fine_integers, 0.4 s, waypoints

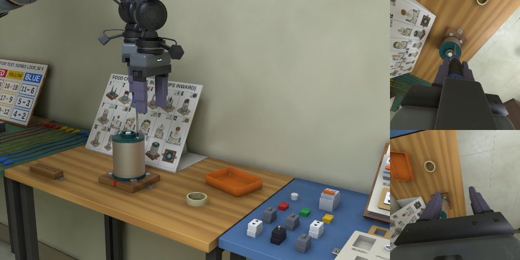R 385 -274 289, 1 0 -100, -93 -37 -1, 62. L 447 -73 295, 1 -1 -100, -70 -71 0, 30. Base. Camera -109 -1184 514, 54 80 -27, 83 -56 1
38469,-27379,28866,-25974,17547,-34,6214,44741,-7292,29480,29008,-11919,122,2996,0,0,0

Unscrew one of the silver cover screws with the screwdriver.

38456,-27380,28890,-25972,17544,-39,6214,44750,-7280,29279,29577,-10388,129,53,-4,12,-1
